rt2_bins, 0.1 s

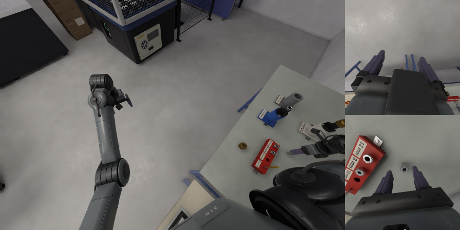R -40 -754 76, 0 1 -100, -31 -95 -1, 53. L 635 86 221, 0 0 -100, 0 -100 0, 94. Camera 215 -28 802, 38 -19 -90, -45 -89 0

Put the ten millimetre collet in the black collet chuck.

0 128 128 127 127 128 130 112 128 128 128 128 128 128 0
